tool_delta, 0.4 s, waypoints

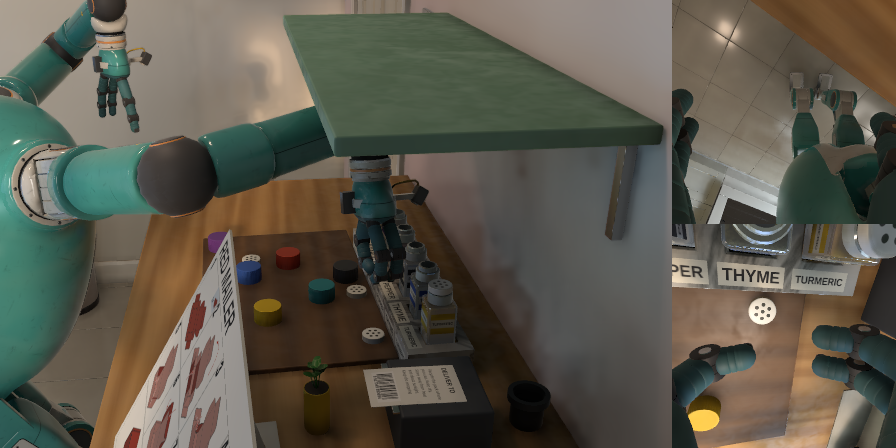R 60 504 969, 7 97 -22, 29 -23 -93, 37, tips 0 -28 130, 12 26 131, -12 27 131. L -458 422 1552, 0 100 1, 60 1 -80, 126, tips 0 75 145, 12 -74 147, -12 -74 147. Base. Camera 617, 0 40 92, 100 0 0

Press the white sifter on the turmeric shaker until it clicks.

R527517500498516437501t500500500i500500500m500500500 L500500500 B500500500
